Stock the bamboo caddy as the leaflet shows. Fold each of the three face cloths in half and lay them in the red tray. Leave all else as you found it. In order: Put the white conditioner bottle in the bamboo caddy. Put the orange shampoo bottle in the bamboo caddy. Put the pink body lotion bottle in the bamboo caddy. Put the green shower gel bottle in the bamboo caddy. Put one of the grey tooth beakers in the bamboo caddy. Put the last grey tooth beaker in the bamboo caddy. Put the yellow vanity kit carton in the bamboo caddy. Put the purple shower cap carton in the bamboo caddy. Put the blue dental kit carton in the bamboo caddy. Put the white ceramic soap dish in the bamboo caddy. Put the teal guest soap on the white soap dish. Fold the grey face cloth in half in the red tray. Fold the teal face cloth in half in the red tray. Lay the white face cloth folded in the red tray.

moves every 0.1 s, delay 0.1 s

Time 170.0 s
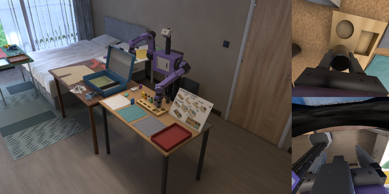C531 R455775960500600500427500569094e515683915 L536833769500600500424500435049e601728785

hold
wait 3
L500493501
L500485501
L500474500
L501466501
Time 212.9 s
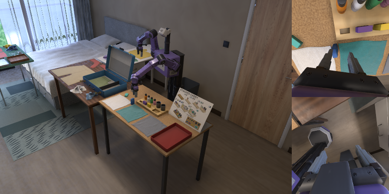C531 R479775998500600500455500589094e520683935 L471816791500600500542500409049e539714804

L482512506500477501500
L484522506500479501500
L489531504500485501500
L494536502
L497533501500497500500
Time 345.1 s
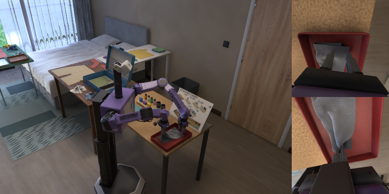C531 R541827643500600500559500420004e503730581 L584833660496600507549508413039e540739714

L499518500
L499511500
hold
hold
hold
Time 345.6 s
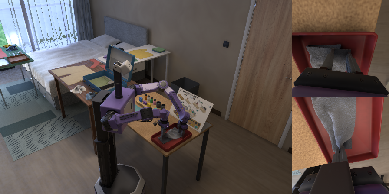C531 R541827643500600500559500420004e503730581 L583841660496600507548508413039e541743713

hold
L500500500
L500501500
L500503500
L500504500
L500504500
L500504500
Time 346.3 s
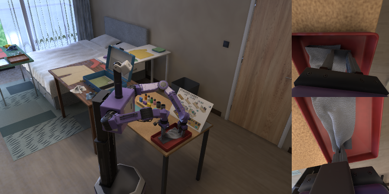C531 R541827643500600500559500419004e503730581 L583842660496600507549508413039e541744713

L500504500
hold
hold
hold
L500503501
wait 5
L500503500
L500503500499500499500
hold
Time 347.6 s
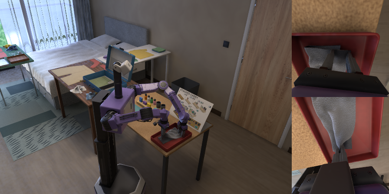C531 R541827643500600500559500420004e503730581 L583842660496600507548508413039e541744712

hold
L500503500499500500490
L500503500499500500490
hold
L500503500500500500503
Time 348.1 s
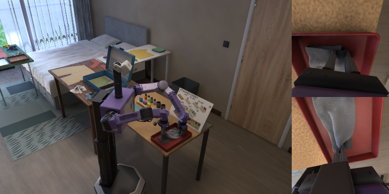C531 R541827643500600500559500420004e503730581 L583842660497600506549506413029e541744713

L500503500500500500492
L500503500500500500490
L500503500500500500490
L500503499500500500503
L500503499500500500493
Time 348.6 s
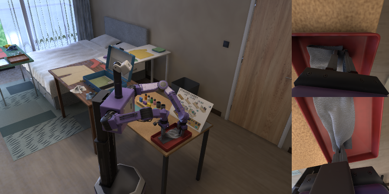C531 R541827643500600500559500420004e503730581 L583842660497600506549506413021e541744713

hold
L500503500500500500490
hold
L500503499500501500494
hold
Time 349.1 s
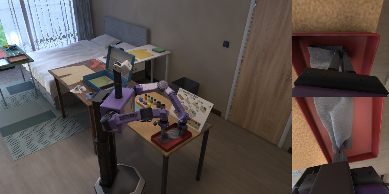C531 R541827643500600500559500420004e503730581 L584842660497600506549506413010e541744713

hold
hold
L499504500499500500495
L499503500499500500495
hold
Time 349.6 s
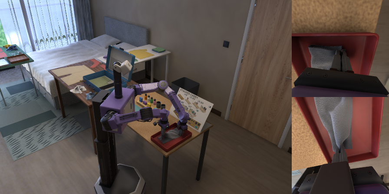C531 R541827643500600500559500420004e503730581 L584842660498600506549506413008e541744713

L499504499500500501500
hold
hold
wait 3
R501498499500500500500 L499501500499500500500
R501496497 L498497501499499500500
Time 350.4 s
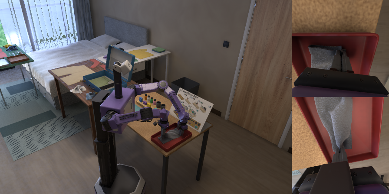C531 R541827643500600500559500420004e503730581 L584842660497600506549506413008e541744713

R501492495500499500500 L498492502498498499500
R500489493 L497488502497497499500
R500486491500498500500e497494489 L497482502497495499500
R500483490499498500500e496493488 L498477503497494499500
R501482489499497500500 L498474504497494499500
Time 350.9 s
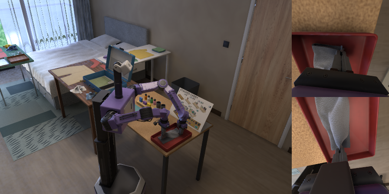C531 R541824641500600500561500420004e502728579 L583839661498600503552503414006e540741717

R501481489 L498473505498494499500
R502481489500498500500 L498474505499495499500
R502481489500498500500 L498473505499495500500
R502481489 L499473505500495500500
R503481489500498500500 L499473505500495500500
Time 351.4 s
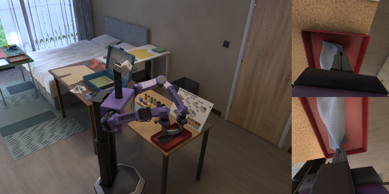C531 R542816637500600500563500423004e500724574 L582828663500600500558500418006e537735722

R505482489 L500473504500495500500
R505482489 L501473503500495500500e495490507
R507482489 L502473500
R507482490 L504474499500497500500
R507482490e497497493 L505474496
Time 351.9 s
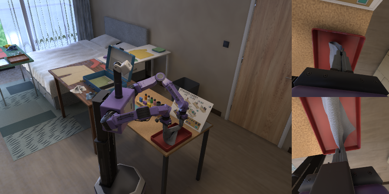C531 R543809632500600500565500424004e498720570 L582817664500600500563500422006e535730725

R508482490 L506475494500498500500
R508482490 L507475492
R508482490 L508476491
R508482490499500500500 L509476490
R508482490 L509476490
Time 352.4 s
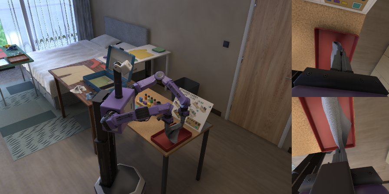C531 R547802628500600500565500424004e496719567 L585807662500600500565500424006e534726723

R507482490 L509476490
R508482490 L509477490
R508482490 L509477490
R508482490 L509477490
R507484491 L508478491
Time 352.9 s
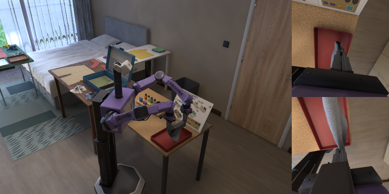C531 R550794624500600499565499424004e494716566 L589797658500600500565500424006e534723718

R506485492e498500495 L507480492
R504489494e499501496 L505485494
R503491495e499501497 L504489496
R502495497e499499499
L502496499
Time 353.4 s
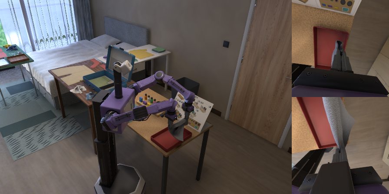C531 R552789621500600500565500424004e493716564 L591790654500600500565500424006e534721714

L501498500
hold
hold
hold
hold
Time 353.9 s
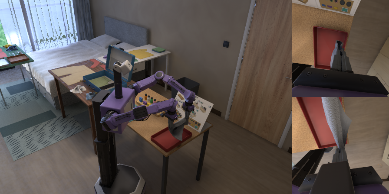C531 R553788621500600499565499424004e493715564 L592789654500600500565500424006e534721714

hold
hold
hold
hold
hold
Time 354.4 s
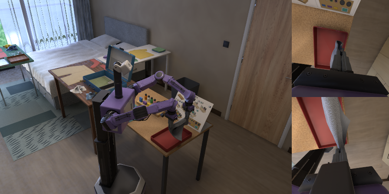C531 R553788621500600499565499424004e493715564 L592789654500600500565500424006e534721714

hold
hold
hold
hold
hold
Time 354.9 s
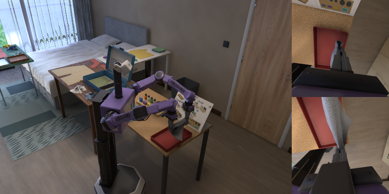C531 R553788621500600499565499424004e493715564 L592789654500600500565500424006e534721714

hold
hold
hold
R498500501 L498502501
R497500502 L495504502
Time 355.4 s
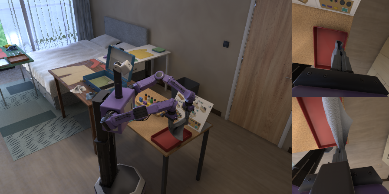C531 R553788621500600499565499424004e493715564 L592789654500600500565500424006e534721714

R495500504 L492508503
R493499506 L489510504e500503510
R491499509 L486513504
R489499510 L483515505
R488500511 L482517505
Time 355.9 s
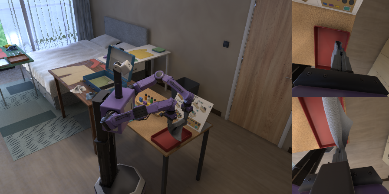C531 R551788622500600499565499424004e493715565 L589792655500600500565500424006e533721717

R488500511501500501500 L481517505
R488500511 L481517505
R488500511 L481517505500499501500
R488500511 L482517506
R488500511 L482518506
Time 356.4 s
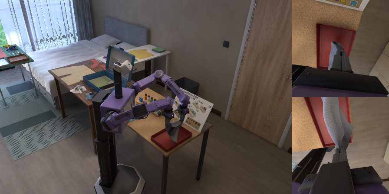C531 R546788627500600500565500424004e492713566 L581799657500600500565500424006e532721722

R487500511 L481518506
R488499511 L481517505
R489499510e499498502 L483515505
R490500509 L485514504
R492500507 L488511504501499500500
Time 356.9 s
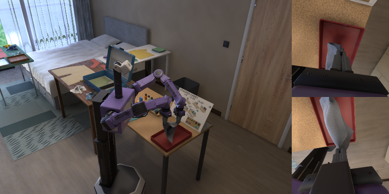C531 R541788631499600500565500424004e491711568 L574806660500600500565500424006e531722726

R494500505 L491508503
L495505502
R498500502 L497502500500500500500
L499501500
hold
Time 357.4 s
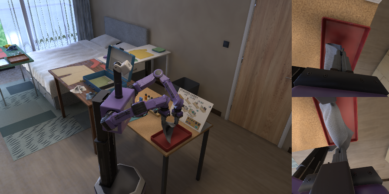C531 R539788633499600500565500424004e491711568 L570809661500600500566501425006e531722727

hold
hold
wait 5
R498501500
R497503500 L499501500e501503502
R494506500 L498502500
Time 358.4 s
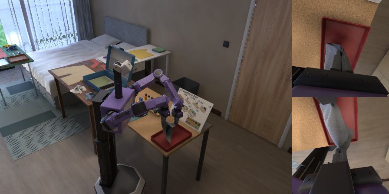C531 R539788634499600500565500424004e491711569 L570810661500600500565500424006e531722727

R492509500 L498503500
R490512500500500499500 L497503500
R488514501 L497504500
R487515501 L496504500
R487516502 L496505500
